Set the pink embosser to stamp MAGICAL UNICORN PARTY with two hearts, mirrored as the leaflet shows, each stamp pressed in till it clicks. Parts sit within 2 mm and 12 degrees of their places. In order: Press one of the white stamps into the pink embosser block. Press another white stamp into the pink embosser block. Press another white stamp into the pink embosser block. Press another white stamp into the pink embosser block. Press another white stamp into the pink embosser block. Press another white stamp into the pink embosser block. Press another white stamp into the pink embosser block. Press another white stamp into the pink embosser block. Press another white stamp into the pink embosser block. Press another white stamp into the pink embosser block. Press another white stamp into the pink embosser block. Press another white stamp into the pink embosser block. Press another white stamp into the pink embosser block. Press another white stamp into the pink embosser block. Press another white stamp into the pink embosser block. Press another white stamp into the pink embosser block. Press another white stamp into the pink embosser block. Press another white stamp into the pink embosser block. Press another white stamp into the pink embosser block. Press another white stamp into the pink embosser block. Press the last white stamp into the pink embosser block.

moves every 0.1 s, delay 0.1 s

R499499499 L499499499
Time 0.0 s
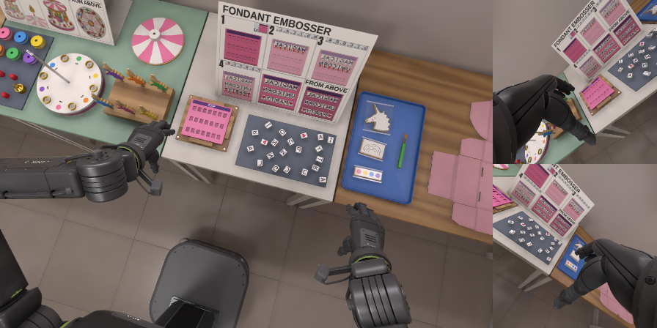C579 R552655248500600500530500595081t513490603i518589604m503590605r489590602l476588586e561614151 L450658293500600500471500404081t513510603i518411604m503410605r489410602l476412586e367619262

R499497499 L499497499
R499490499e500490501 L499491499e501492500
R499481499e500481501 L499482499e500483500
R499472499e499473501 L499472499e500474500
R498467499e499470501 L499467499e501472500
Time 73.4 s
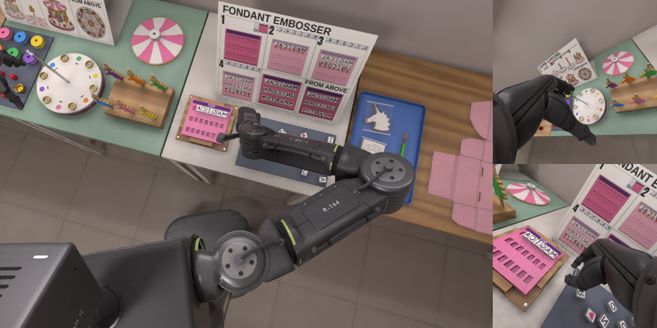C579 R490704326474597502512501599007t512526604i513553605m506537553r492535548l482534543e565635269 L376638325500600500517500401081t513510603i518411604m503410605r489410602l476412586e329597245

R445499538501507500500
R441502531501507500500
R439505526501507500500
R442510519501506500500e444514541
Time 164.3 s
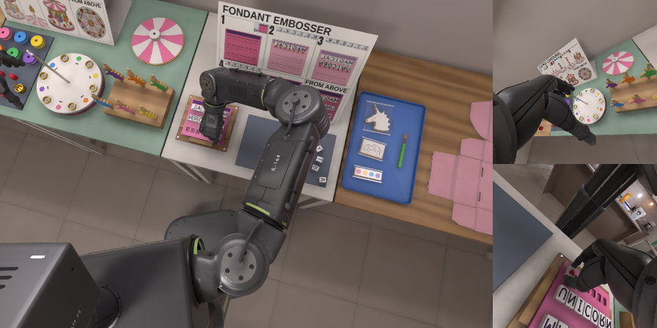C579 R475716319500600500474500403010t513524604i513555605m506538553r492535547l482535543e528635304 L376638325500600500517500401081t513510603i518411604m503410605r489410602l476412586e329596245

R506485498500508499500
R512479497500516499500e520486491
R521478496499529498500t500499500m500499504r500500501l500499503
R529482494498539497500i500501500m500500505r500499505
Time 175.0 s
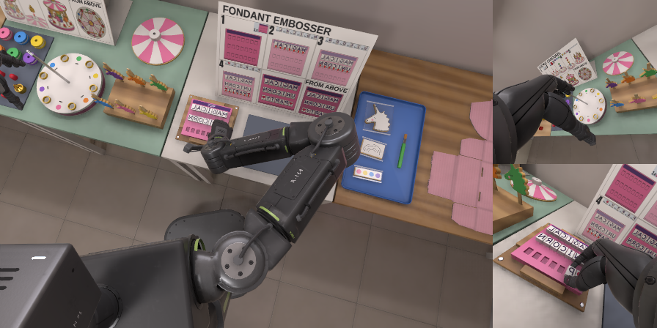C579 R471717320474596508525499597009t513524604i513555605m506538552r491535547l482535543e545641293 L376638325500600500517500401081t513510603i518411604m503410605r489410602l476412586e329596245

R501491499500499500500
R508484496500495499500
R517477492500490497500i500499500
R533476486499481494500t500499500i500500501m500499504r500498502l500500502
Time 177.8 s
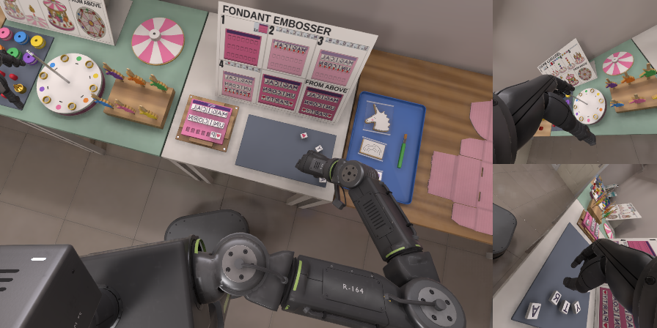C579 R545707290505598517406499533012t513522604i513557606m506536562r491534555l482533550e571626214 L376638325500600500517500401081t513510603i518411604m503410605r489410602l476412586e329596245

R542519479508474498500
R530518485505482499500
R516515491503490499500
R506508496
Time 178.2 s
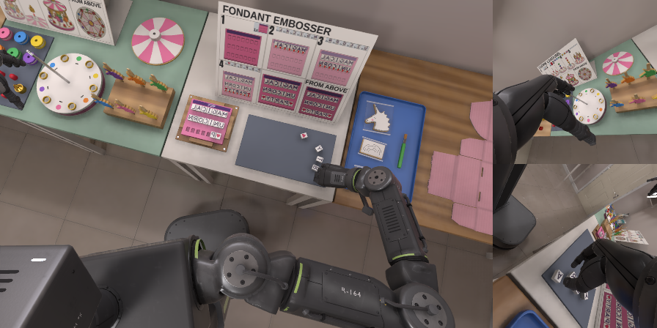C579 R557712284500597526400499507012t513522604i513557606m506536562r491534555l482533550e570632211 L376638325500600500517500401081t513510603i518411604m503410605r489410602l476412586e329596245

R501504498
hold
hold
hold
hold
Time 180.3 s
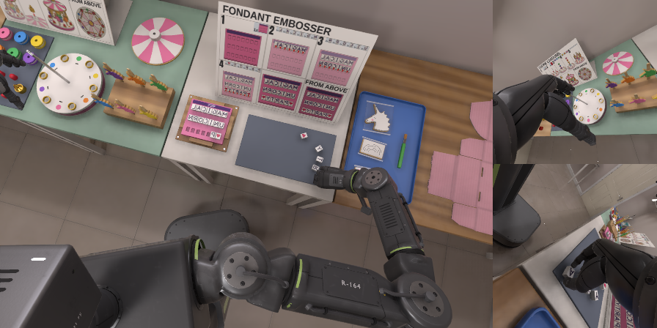C579 R558719284501597526400500504011t513523604i513556606m506536562r491534555l482533550e571634215 L376638325500600500517500401081t513510603i518411604m503410605r489410602l476412586e329596245

Rt499500500i500496500
Rt500504499i501494498
Rt501510497i502490496m500500498r500500498l501500498
R500499499t502515495i502487495m500500497
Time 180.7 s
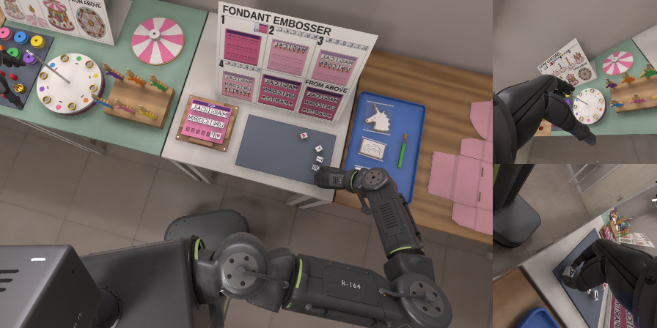C579 R558719284501597526400500504009t513523605i513553606m506536562r491534555l482533550e571634215 L376638325500600500517500401081t513510603i518411604m503410605r489410602l476412586e329596245

R500496499r500500498
R500493499t501514496m500500497r500500498l501500498
R498486499m500500497r500500498
R495479500500498500500r500500498l500500498
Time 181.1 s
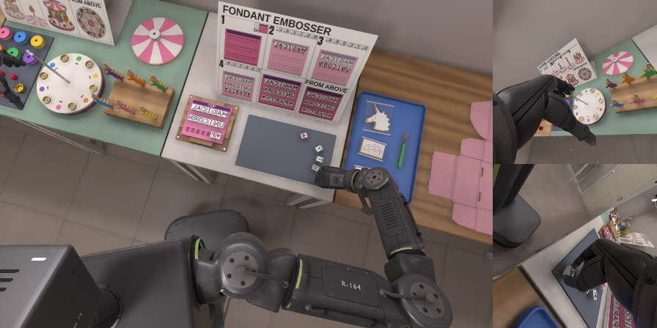C579 R558717284501597526400500504007t513525604i513552605m506537558r492534552l483533547e571633214 L376638325500600500517500401081t513510603i518411604m503410605r489410602l476412586e329596245

R481473507500492500500
R465470514500485500500m500500497r500500498l500500498
R450474521500479500500
R443479524500475500500
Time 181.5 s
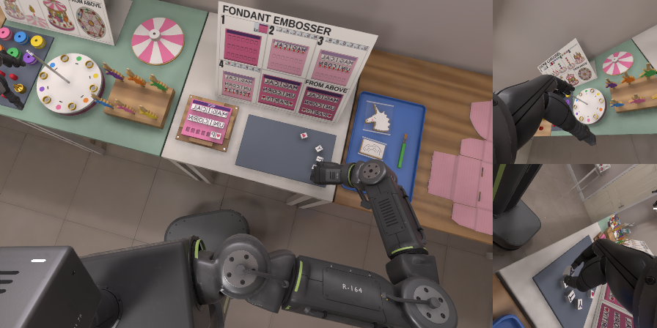C579 R551709287499597526400501494007t513525604i513552605m506537555r492534550l482533545e571631214 L376638325500600500517500401081t513510603i518411604m503410605r489410602l476412586e329596245

R440485525500474501500m500501498r500501498l500501499e508501546
R439489525500473501500e506502554
R438492525500473501500e502504562
R437493525500473501500
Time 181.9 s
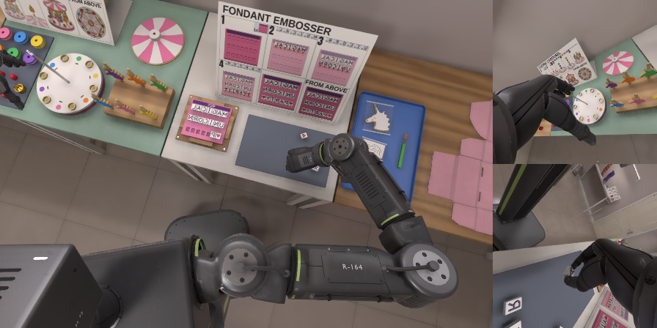C579 R531704295491597524406500465008t513525604i513552605m506538553r492535548l482534544e574631229 L376638325500600500517500401081t513510603i518411604m503410605r489410602l476412586e329596245

R438495525500473500500r500501499l500501499
R438496525500473500500
R438498526501473500500
R437499526501473501500
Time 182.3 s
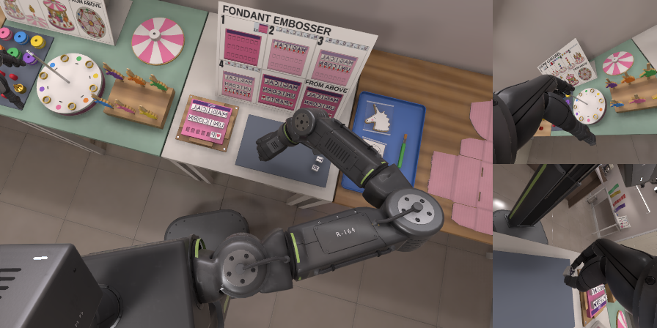C579 R510703303485597519422500438008t513525604i513552605m506538553r492536548l482535543e572631252 L376638325500600500517500401081t513510603i518411604m503410605r489410602l476412586e329596245

R437501526501474501500
R437502525500474501500
R437504525500474501500e447504570
R438506525500474501500e442504564
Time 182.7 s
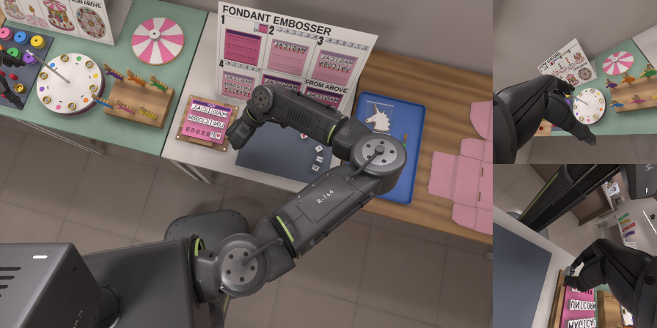C579 R489704312479597514444500417008t513525604i513552605m506538553r492536547l482535543e560631278 L376638325500600500517500401081t513510603i518411604m503410605r489410602l476412586e329596245

R442510523501475500500e439506556
R449513521501478500500
R464515514501485500500
R479516508501491500500
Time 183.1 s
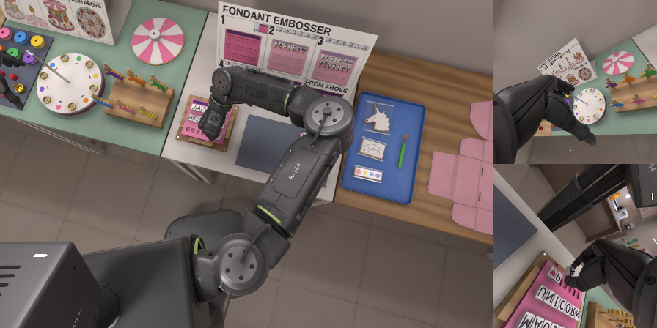C579 R470707320476597507469499405008t513525604i513552605m506538553r492536547l482535543e540633297 L376638325500600500517500401081t513510603i518411604m503410605r489410602l476412586e329596245

R491513503
R498509501
hold
hold
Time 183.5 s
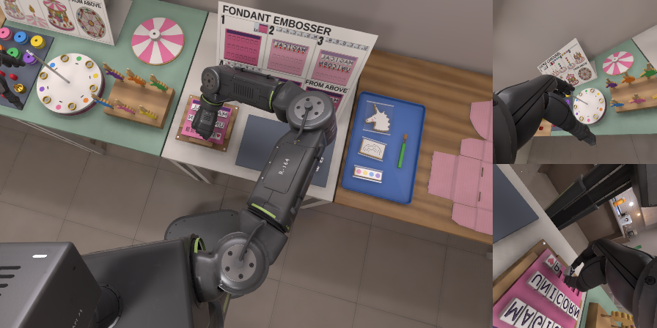C579 R466712321475597506475500403008t513525604i513552605m506538553r492536547l482535543e533636301 L376638325500600500517500401081t513510603i518411604m503410605r489410602l476412586e329596245

hold
hold
hold
hold
hold
R501499499
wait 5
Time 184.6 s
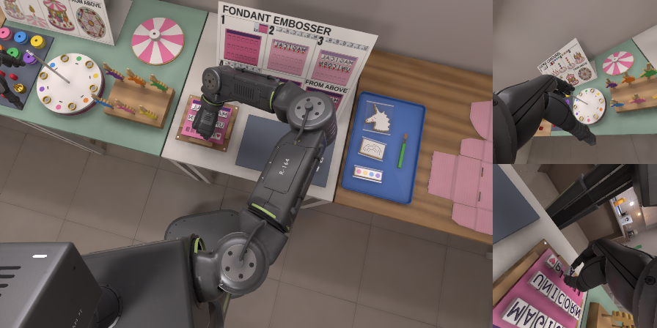C579 R467712321475597506474500403008t513525604i513552605m506538553r492536547l482535543e533637301 L376638325500600500517500401081t513510603i518411604m503410605r489410602l476412586e329596245

R501502498500501500500
R501505498
R501508498500502500500
R501509499
R500508499
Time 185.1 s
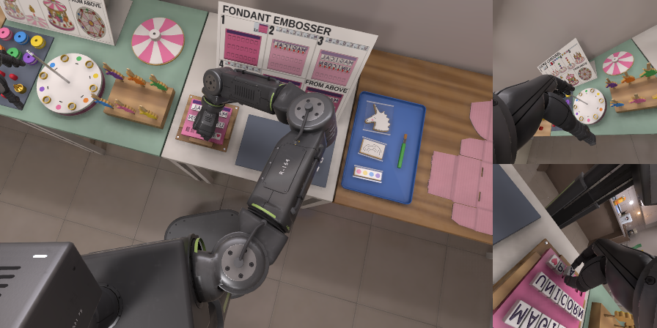C579 R467714321476597507473500404008t513525604i513552605m506538553r492536547l482535543e533637301 L376638325500600500517500401081t513510603i518411604m503410605r489410602l476412586e329596245

R500508499
R500506499
R500505499
hold
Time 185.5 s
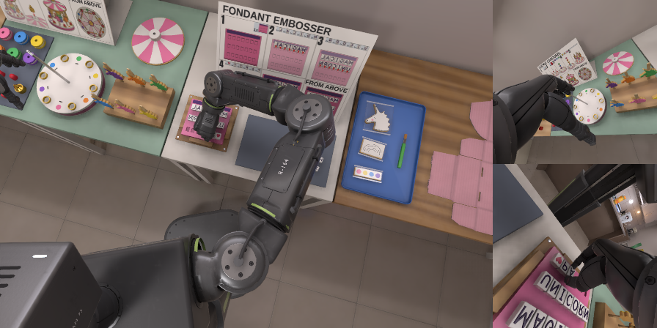C579 R467716321475597507473500404008t513525604i513552605m506538553r492536547l482535543e533639301 L376638325500600500517500401081t513510603i518411604m503410605r489410602l476412586e329596245

R501502499
hold
Rt503514496i502488497
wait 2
Rt501507498i501494498
R500500499t499500500i500500499
Rt500499500i500501500
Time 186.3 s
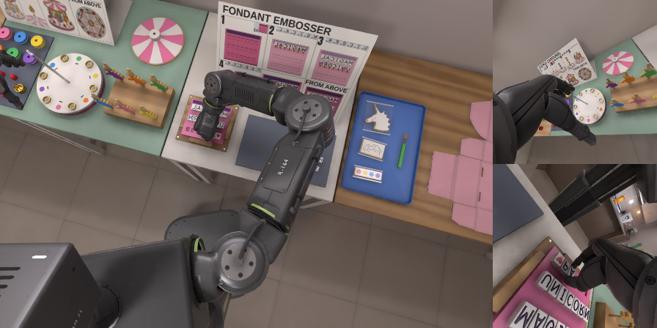C579 R467717321475597507473500404008t513525604i513553605m506538553r492536547l482535543e533639301 L376638325500600500517500401081t513510603i518411604m503410605r489410602l476412586e329596245

R500498499t500498500i500501500
R501496499t500498500i500502500
R502492498e500493501
R507484496500504499500
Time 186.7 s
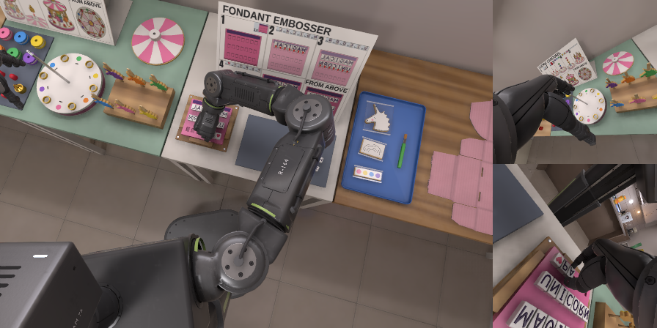C579 R467716321476597507472500404012t512522604i513555605m506538553r492536547l482535543e533639301 L376638325500600500517500401081t513510603i518411604m503410605r489410602l476412586e329596245

R515477493500509498500i500501500m500499502r500500501l500500501
R531476488498519495500m500500505r500499504l500499503
R546479483496527493500m499500506r500499503
R557485479494534492500i500501500m499500505r500499505l501498504
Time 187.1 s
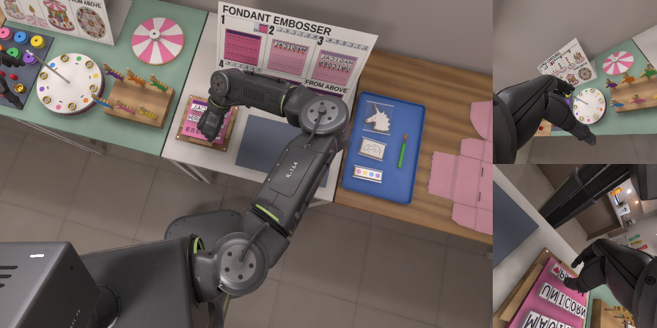C579 R473709319480598509460500408012t512522604i513556605m506537556r492535550l482534545e539634298 L376638325500600500517500401081t513510603i518411604m503410605r489410602l476412586e329596245

R562489478493537491500m500500502r500499504l500500503e552489450
R563492478492538492500m500500502r500499504e548489446
R562495478491538493500m500500502r500500502l500500501
R562497478490538494500r500500501l501499502
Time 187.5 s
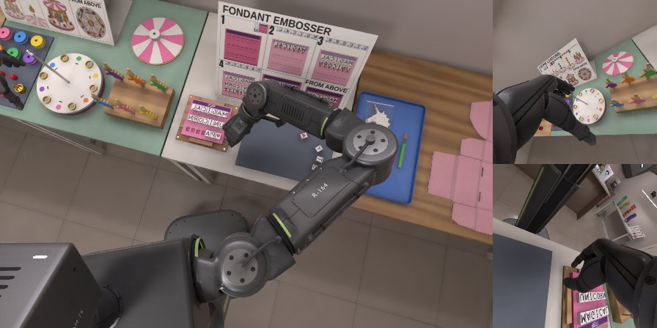C579 R497706312494600507423500437013t512522604i513557605m505537560r492534555l482534548e561629277 L376638325500600500517500401081t513510603i518411604m503410605r489410602l476412586e329596245

R563498478489538494500m500500502r500500501
R564500478489538495500
R564501479489537496500
R564503479488537498500m500500501
